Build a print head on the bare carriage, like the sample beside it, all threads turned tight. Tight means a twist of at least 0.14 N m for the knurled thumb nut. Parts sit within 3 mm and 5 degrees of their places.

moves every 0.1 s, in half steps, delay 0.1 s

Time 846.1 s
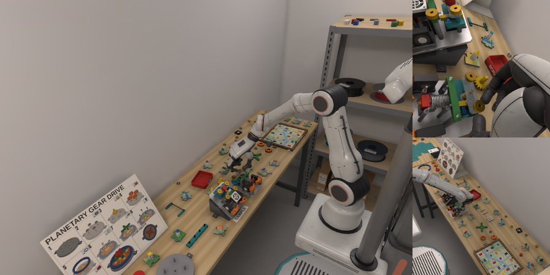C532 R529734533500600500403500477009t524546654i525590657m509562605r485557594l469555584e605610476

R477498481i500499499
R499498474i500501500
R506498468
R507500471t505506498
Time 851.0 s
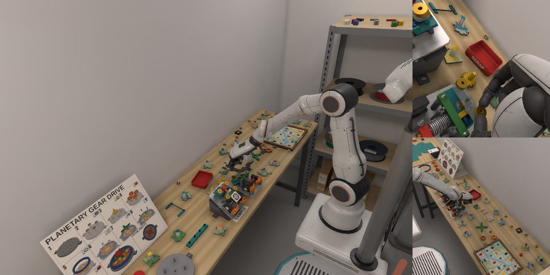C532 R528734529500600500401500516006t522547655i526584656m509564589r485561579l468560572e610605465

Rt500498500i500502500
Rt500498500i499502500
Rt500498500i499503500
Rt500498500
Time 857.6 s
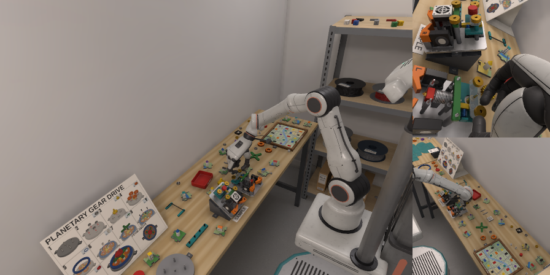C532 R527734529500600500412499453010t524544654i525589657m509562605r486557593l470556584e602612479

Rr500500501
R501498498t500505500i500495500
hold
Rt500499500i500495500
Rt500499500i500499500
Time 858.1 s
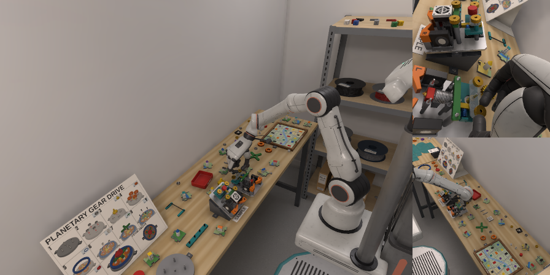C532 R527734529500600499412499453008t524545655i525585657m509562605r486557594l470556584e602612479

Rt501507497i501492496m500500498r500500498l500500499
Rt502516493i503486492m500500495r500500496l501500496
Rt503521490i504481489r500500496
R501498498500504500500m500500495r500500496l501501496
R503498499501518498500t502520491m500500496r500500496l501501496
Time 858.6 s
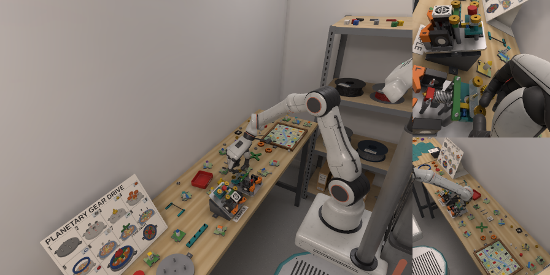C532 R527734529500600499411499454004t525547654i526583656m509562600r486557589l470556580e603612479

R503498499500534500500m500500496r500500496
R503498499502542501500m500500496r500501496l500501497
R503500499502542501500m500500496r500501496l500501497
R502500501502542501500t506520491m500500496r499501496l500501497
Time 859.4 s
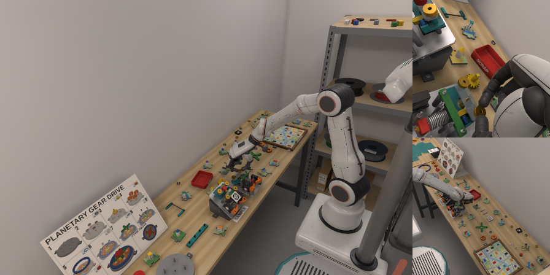C532 R528734530500600499401500513004t520548654i527583656m509563590r486558581l469559573e610606466

R501500496502508501500
hold
Rt508521490r499502499
Rt506516493i502487494
Rt502505498i501495498r500500499
Rt500499500i500501500r501499500
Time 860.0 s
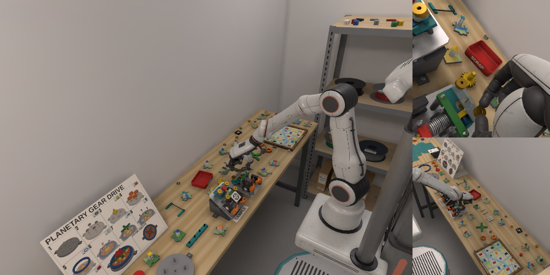C532 R528734530500600500401500516004t520548654i526583656m509564589r485561579l469560572e610605465

Rt500498500
Ri500502500
Rt501498500i500502500
R502500501t501497500i500503500
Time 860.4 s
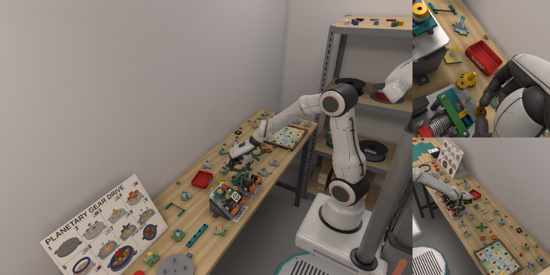C532 R528734529500600500401500516008t520545654i525585656m509564589r487560580l469559572e610605465

hold
Ri499502500m500500501r499500501l500500501
Rt502501500m500499508r499498506l500499502
R501498498500496500500t503501500m500497510r500499505l501497507
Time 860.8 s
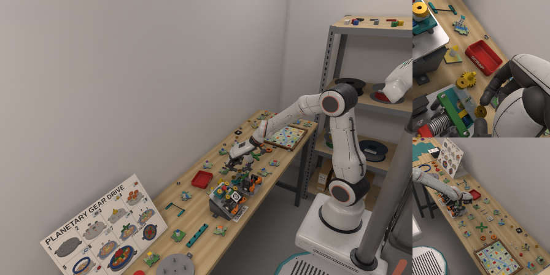C532 R528734530500600500401500516012t521543654i525588656m509563591r486559581l469559573e610605465

R501498498500482500500i500501500m500498511r500498510l501498504
R500498500500462500500m500500508r500499507l501498507
R500498500500442500500t501500500m500502505r500499506l501499506
R500500500498430499500m500501503r500500503l501499506
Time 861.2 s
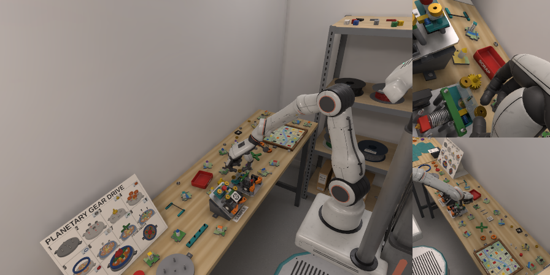C532 R528734529500600501401500489011t523544654i525589656m509562603r486557591l470556581e607608471

R500500500497436501500m500500502r500500502
R500500500497452501500
R501498498498474499500r500500501
R501498498498492499500
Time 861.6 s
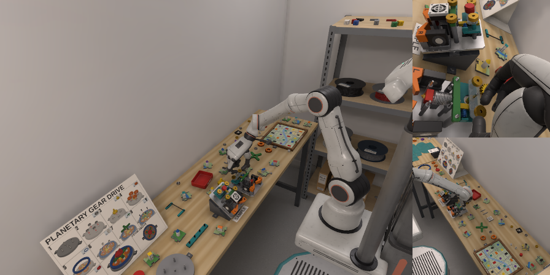C532 R527734529500600500411500454011t524544654i525589656m509562605r486557593l470556584e603612479

hold
hold
Rt500505500i500496500
hold
Rt501500500i500496500
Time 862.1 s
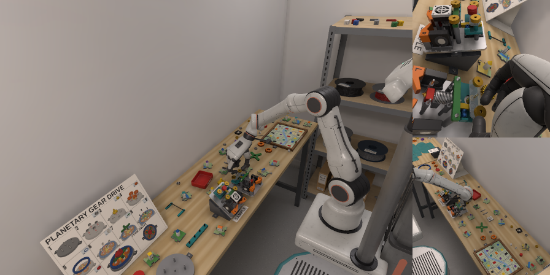C532 R527734529500600500411500453008t524545655i525588656m509562605r486557594l470556585e602612479

Ri500496501
Rt500498500i500496501
Rt500504499i500497499
Rt501512495i502491494m500500497r500501497l500500497
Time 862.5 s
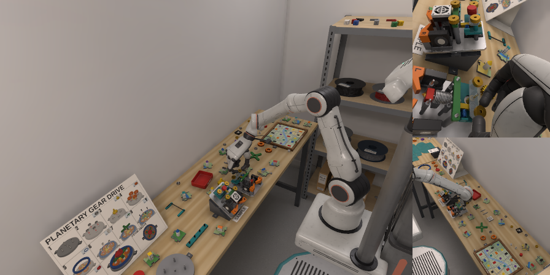C532 R527734529500600500411500454007t524544655i525584657m509562605r486557594l470556585e602612479

Rt502520491i503485490m500500495r500500496l501500496
Rt503520491i504483490r500500496
Rt503521491i504482490m500500495r500500496l501501496
Rm500500496r500500496
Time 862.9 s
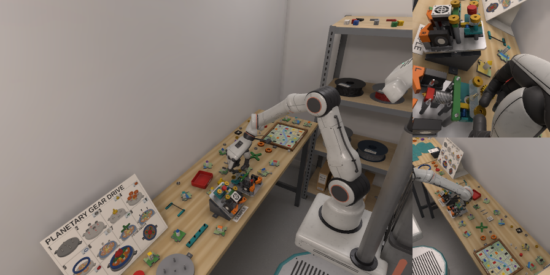C532 R527734530500600500411500454004t525547654i528583656m509562599r486557589l470556580e602612479

Rm500500496r500500496l501501497
Rm500500496r500501496l500501497
Rm500500496r499501496l500501497
R504500495500508500500m500500496r499501496l500501497
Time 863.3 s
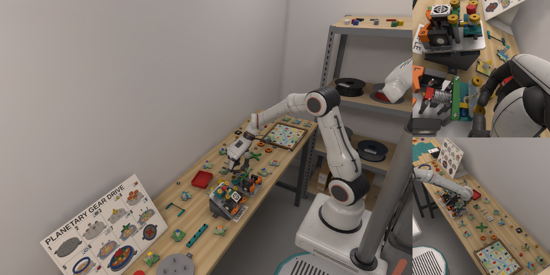C532 R527734530500600500411500454004t525548654i529583656m509562594r486558584l470558576e602612479

R504500495500526500500m500501496r499501497l500501497
R503500497500538500500
R503500497500542500500m500502498r500502498l500501498
R503500497502542501500
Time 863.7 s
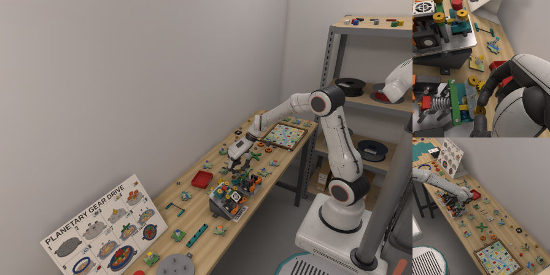C532 R528734530500600499403500477004t522548654i530584656m509563590r486559581l469559573e606609474

R501500498503542499500
R501500498503542499500t508519491r499502499
R503500499502542501500
R503500499502534501500
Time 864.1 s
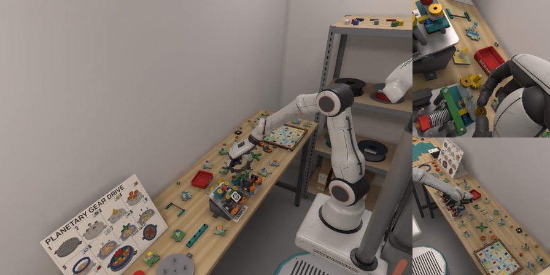C532 R528734529500600499400500509004t520548654i530583656m509564589r485561580l469559572e609606467

hold
Rt510520491
R500500500500502500500
hold
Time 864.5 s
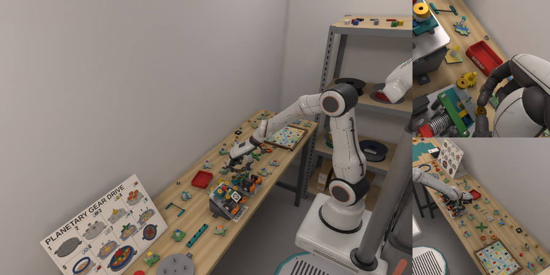C532 R528734529500600500401500515004t521548654i530583656m509564589r485561579l469559572e610605465

hold
Rt505510496i499490495
Rt499500500i500499500
Rt500499500i500501500
Rt500498500i501502500
Rt500498500i500503500
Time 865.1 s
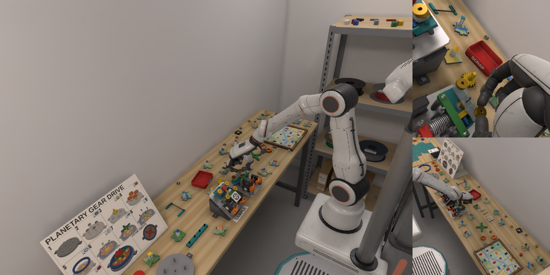C532 R528734529500600500401500516007t520546654i530585657m509564589r485561579l469559572e610605465

Rt500497500i500503500
hold
Rt501498500
Rt502500500i499502500m500499505r500498503l501498503
Rt503501500i497502500m500499508r501499505l500498505
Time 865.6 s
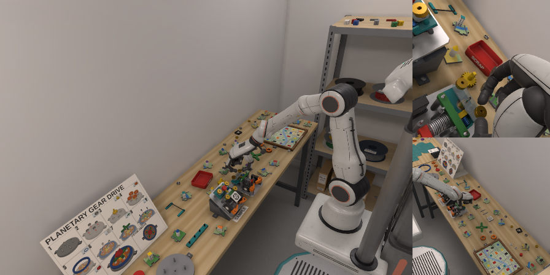C532 R528734529500600500401500516011t521543654i530588657m509564589r485561580l469559572e610605465

R503498499500490500500m500499508r501495507l501496506
R501498498500472500500t502500501i497500500m499500509r501498508l500498507
R498498499500452500500i498500500m499499508r500500505l500500505
R498498499500432500500t501500500r499501505l501500505
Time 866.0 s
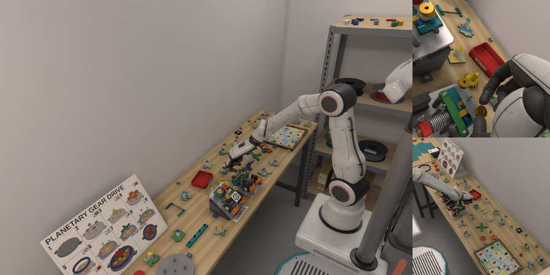C532 R528734529500600500400500501011t523544655i526589657m509562601r487557589l469555580e608607469

R500500500498432499500i499500500r499500503
R499500502497444501500l501500502
R500500500497462501500r500500502
Rr500500501
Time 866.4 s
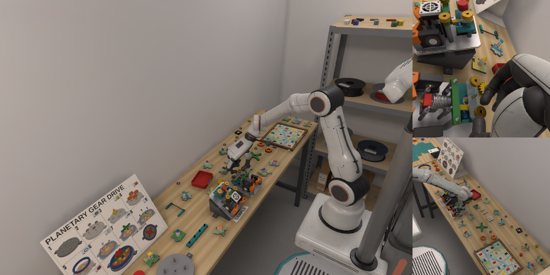C532 R527734529500600501410500457010t524544654i525590657m508562604r486557592l470555584e603612478

R503498499
hold
hold
Rt500505500i500495500m500500501r500500501l500500501
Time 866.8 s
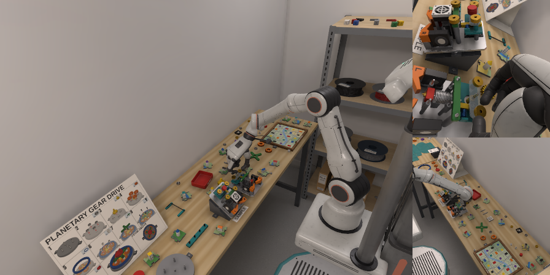C532 R527734529500600500411500454010t524544654i525590657m508561604r486557593l470556584e602612479

hold
Rt500499500i500495500
Ri501494500l501500500
Rt501503499i501496498r500500499l501500499
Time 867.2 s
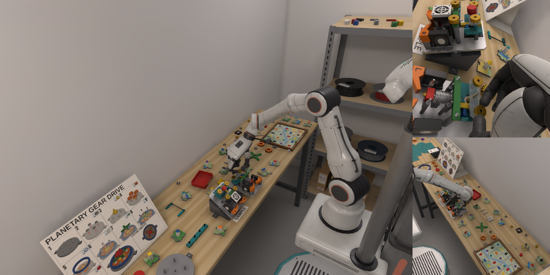C532 R527734529500600500411500454008t524544655i525585658m509561605r486557594l469556585e602612479

Rt501512496i502489494m500501497r500500496l501500497
Rt502520492i503483490m500500495l501500496
Rt502520490i503482489r500500496
Rt503520491i504481490m500500495r500500496l501501496
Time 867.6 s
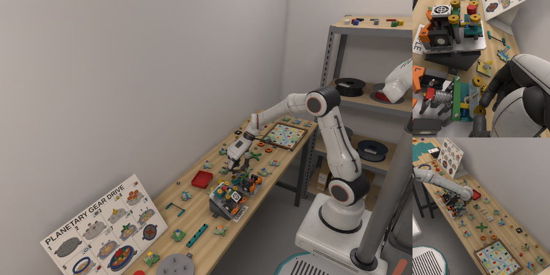C532 R527734529500600500411500454004t524547654i525583656m509561600r486557590l470556581e602612479

Rm500500496r500500496
R501498498500498500500m500500496r500501496l501501497
Rm500500496r500501496l500501497
Rt502520490m500500496r500501496l500501497
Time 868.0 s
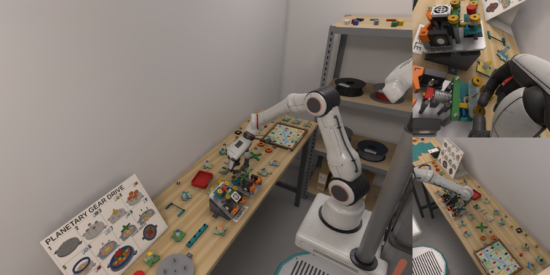C532 R527734530500600500412500453004t525547654i528583657m509562595r486558585l470557577e602612479

Rm500500496r500501496l500501497
R503500497500510500500m500501496r499501497l500501497
R503500497500526500500
R503500497500538500500m500502498r499502498l500501498
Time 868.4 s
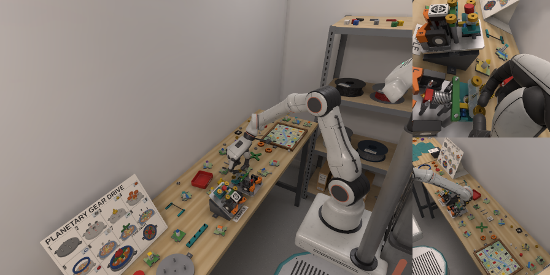C532 R527734530500600499408500462004t524548654i529583657m509563590r486559581l469559573e604611477

R503500497502542501500
R503498497502542501500
R503498499502542501500
R503500499502542501500
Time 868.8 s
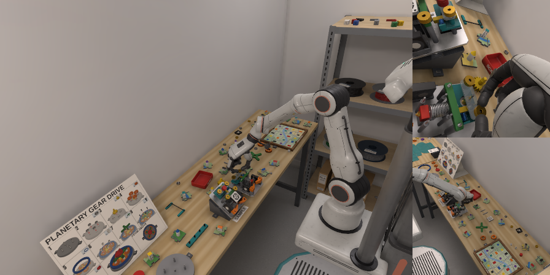C532 R528734530500600499400500493004t520548654i529583657m509564589r485560580l469559572e608608471

R503498499502542501500t508520491r500501499
R502498501502534501500
Rt511520490
hold
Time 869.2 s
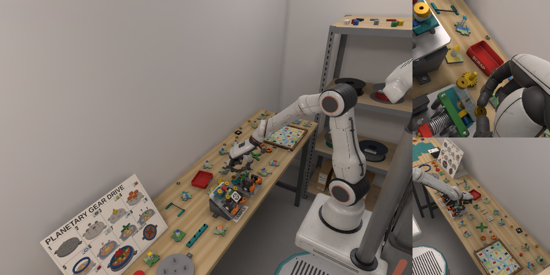C532 R528734530500600500401500515004t519548654i529583657m509564589r486561579l469559572e610606465

hold
Rt506510496i500490495
Rt499500500i500499500
Rt499499500i500501500
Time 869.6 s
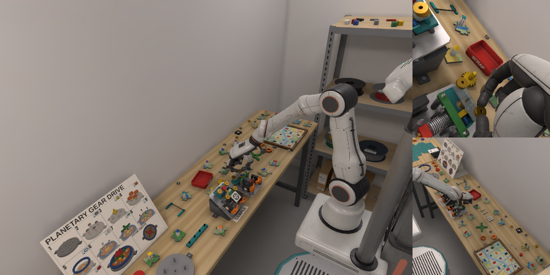C532 R528734530500600500401500515004t519548654i529583657m509564589r486561579l469559572e610605465

Rt500498500i500502500
Rt501498500i500502500
R503500499t501498500i500502500
Rt500497500i500503500
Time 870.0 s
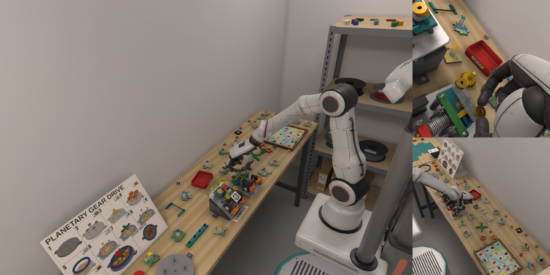C532 R528734530500600500401500516008t519545654i529586657m509564589r486561579l469559572e610605465

Ri500503500
Rt501500500i499503500m500499502r500499502l500499502
Rt503501500i497502500m500499508
R501500498500490500500t504501500m500497510r500497509l501497507
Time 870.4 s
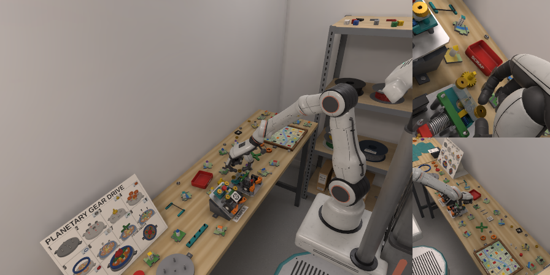C532 R528734530500600500401500516011t520544654i528589657m509563592r486560581l468559573e610605465

R501498498500472500500t504500500i497500499m500498510r500498506l501498504
R498498499500452500500m500500508l501498508
R498498499497434501500i499500500r500500503
R500500500497432501500l501499505
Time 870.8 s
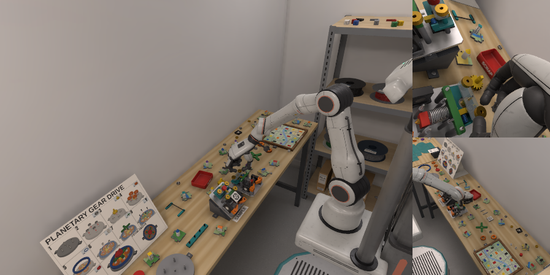C532 R527734529500600501402500481010t524544654i525589656m509561604r486558588l469556582e606608472

R500500500498444499500m500500502r500500503
R500498500498462499500m500500501r500500503
Rr500500503
hold
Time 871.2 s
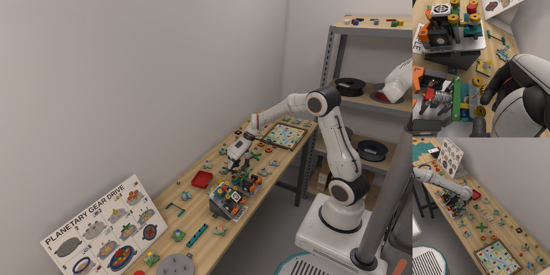C532 R527734530500600500412500453011t524544654i525590657m509561605r486558592l470555584e603612479

Rr500500502l500500501
hold
Rt501505500i500495500
hold
R501498496t500500501i500495500
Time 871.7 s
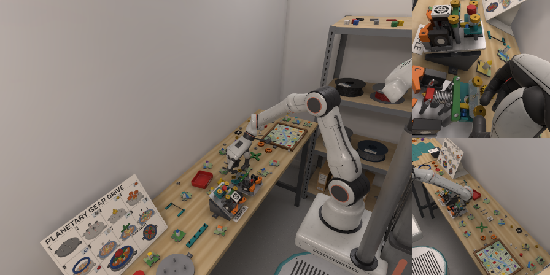C532 R527734530500600500411500454007t524546655i525587657m509561605r486558594l469555585e602612479

Rt500498500i500494500
Rt501503498i501496498r500500499l501501499
Rt502512495i502490494m500500496r500500496l501501497
R503500499t503520491i504484490m500500495l501501496
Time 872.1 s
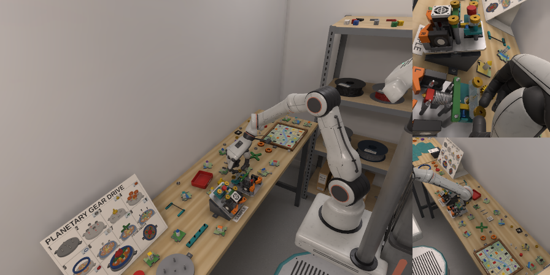C532 R527734529500600500411500454005t524546654i526583656m509562604r486558592l470556584e602612479

Rt503520491i503483490r500500496l501501496
Rt503521491i503482490m500500495r500500496l501501496
Rm500500496r500500496
Rm500500496r500501496l500501497
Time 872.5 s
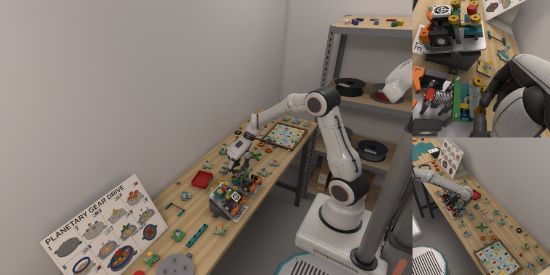C532 R527734529500600500411500454004t524547654i525583656m509562597r486558587l470557579e602612479

Rm500500496r500501496l500501497
hold
Rm500500496r499501496l500501497
R501500498500508500500
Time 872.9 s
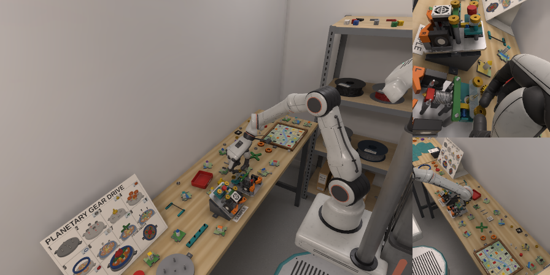C532 R527734529500600500411500454004t524547654i525583656m509562593r486559583l470558575e602612479

R503500499500526500500m500501497r499501497l500501497
R502500501500538500500
R502500501502542501500m500502498r500502498
R503500499502544501500
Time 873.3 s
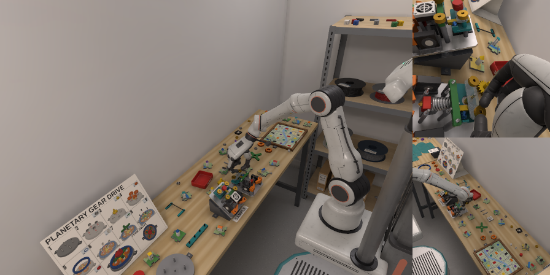C532 R528734529500600499403500476004t522547654i526583656m509563590r486560580l469559572e606609474

R503500499502544501500
R503500499502542501500
R503500499502542501500
R503502499502534501500t509520490i503482491
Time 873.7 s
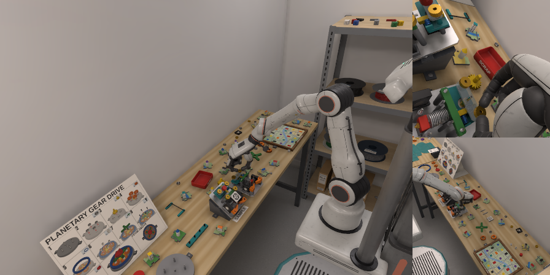C532 R528734530500600499400500509004t519548654i526583656m509564589r486561579l469559572e609606467

hold
R501502496501504498500
hold
R501498498500500500500t510521489i503483491
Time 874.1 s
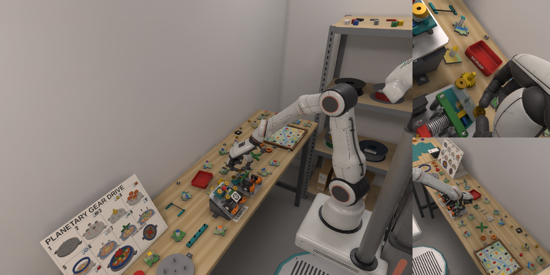C532 R528734530500600500401500515004t519548655i526582656m509564589r486561579l469559572e610606466

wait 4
Rt510519490i503485493
Rt504509496i501493497
Rt500499500i500500501
Ri500501500
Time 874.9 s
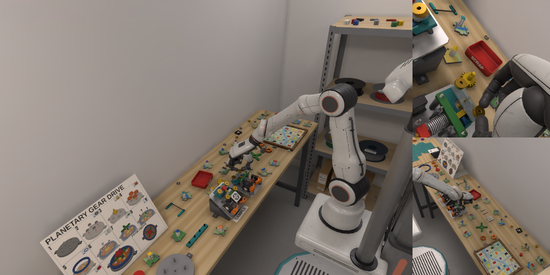C532 R528734530500600500401500515004t520547655i526582656m509564589r486561579l469559572e610606466

Rt500498500i500502500
Rt501498500i500503500
Rt500496500i499504500
R502500501t503495500i499506500m500498507r500500504l501498505
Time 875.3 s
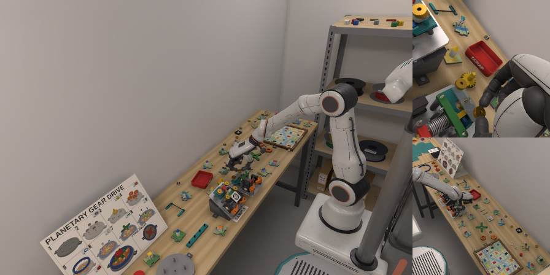C532 R528734530500600499401500515008t520545655i526585656m509564589r486561579l469559572e610606465

Rt504496500m500499508r500498505l500498504
Rt504500500m500500508r500497510l501497508
Rm500500509r500499506l500499505
R501492498m500499508r500500505l501500505
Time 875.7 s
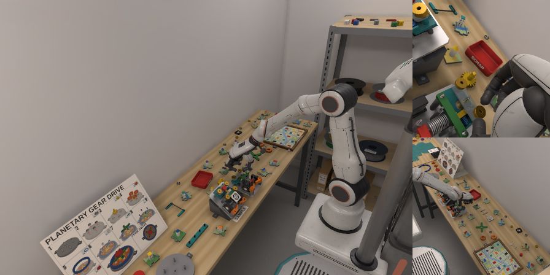C532 R528734530500600500401500515014t524541655i525590656m509563598r486558587l469556579e610606466

R501484498r500500503l501500502
R503474499r500500503l501500502
R502466501m500500501r500500503l500500502
R502472501r500499502l500500502
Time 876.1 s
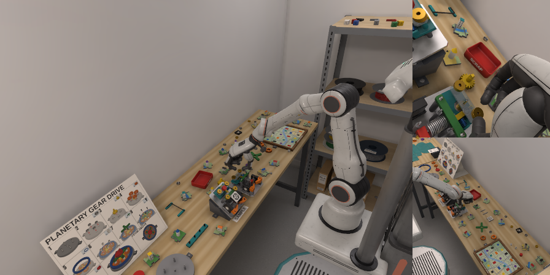C532 R528730530500600500401500515012t524543655i525591656m509561604r486558591l470556583e612605463

Rr500499502
Rl501499501
hold
R502498501t501499500i500501500
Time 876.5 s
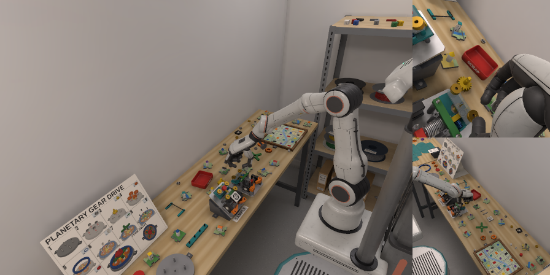C532 R528728530500600500401500515012t524543655i525591656m509561605r486557594l470555585e612604462

R503496520t500498500i499502500
R508496548i500502500
R512498581500506500500
R515500608500514500500
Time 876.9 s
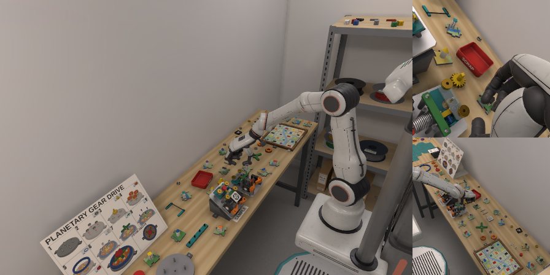C532 R529727540500600500401500517015t524541655i525593656m509561605r486557594l470555585e610606468

R516504621500522500500
R517506626502530501500
R516504623502536501500
R514504623502538501500
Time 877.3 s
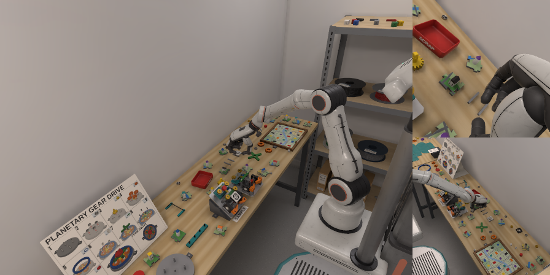C532 R532728567500600498407501537015t524541655i525593656m509562605r486557594l470555585e607612482

R514504623504538500500
R514506623504540500500
R513506625504540500500
R511508624506540500500
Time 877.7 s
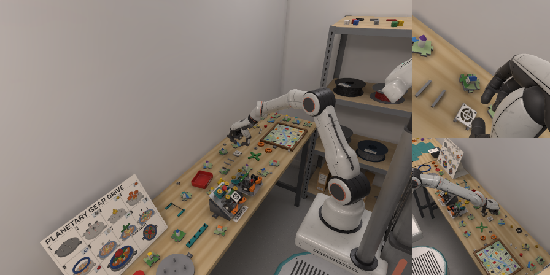C532 R535730595500600497422502562015t524541655i525593656m509562605r486557594l470555585e603622495

R510510621506540500500
R510512621504538500500
R509516619504536500500
R510518617506538500500
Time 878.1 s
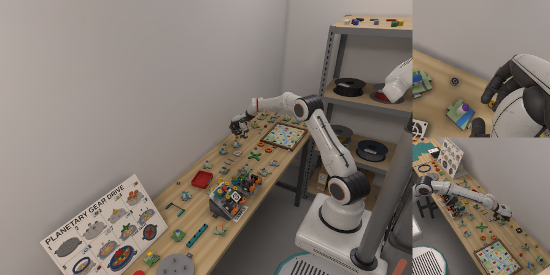C532 R538734622500600497443502582015t524541655i525593656m509562605r486557594l470555585e599637509

R507524595506534500500
R505528572507530498500
R502522541507520498500
R499506515
